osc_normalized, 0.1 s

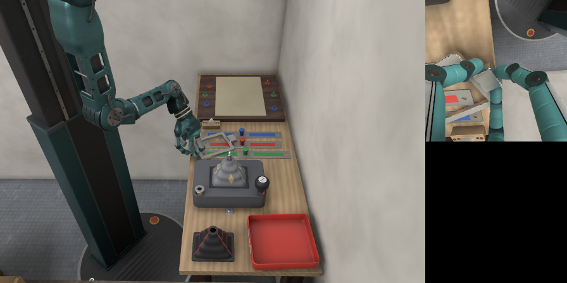R 146 249 18, 0 0 -100, -100 -2 0, 27, tips 0 -28 152, 7 4 152, -25 15 152. Base. Camera 772 -413 883, -46 58 -67, 79 61 -1

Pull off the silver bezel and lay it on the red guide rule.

[0.000, 0.000, 0.000, 0.000, 0.000, 0.000, 0.58, 0.000, -0.017, 0.001, 0.019, 0.011, 0.001, -0.014, 0.006, 0.001, 0.000, 0.000, 0.000]
